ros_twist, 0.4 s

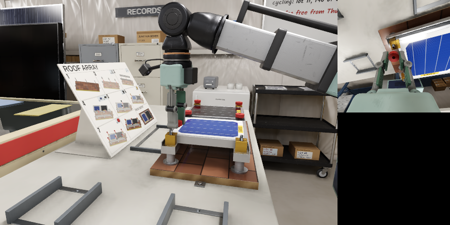R -28 592 1013, 0 0 -100, 100 -8 0, 26. Base. Camera -542 378 1157, 89 41 -22, 42 -91 0

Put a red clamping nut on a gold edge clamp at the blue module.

twist: {linear: {x: 0.003, y: 0.031, z: -0.005}, angular: {x: 0.00, y: 0.00, z: 0.00}}
gripper: {position: 0.016}
cmd_vel: {linear: {x: 0.000, y: 0.000}, angular: {z: 0.000}}
